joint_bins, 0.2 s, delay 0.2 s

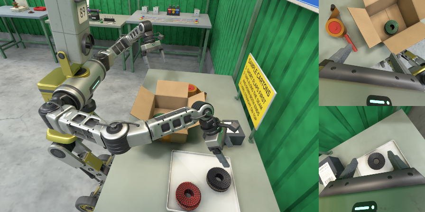R joints 97 24 -88 53 64 -72 49, 707 -235 194, 58 -18 -79, -29 -96 0, 88. L joints 88 82 -49 121 110 -97 5, 356 299 273, 34 -28 -90, -65 -76 0, 110. Torso joints 315. Base. Camera 495 -676 753, -9 77 -63, 99 13 2

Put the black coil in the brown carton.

125 132 128 134 127 131 128 211 128 128 128 128 128 128 128 255 128 128 128 128
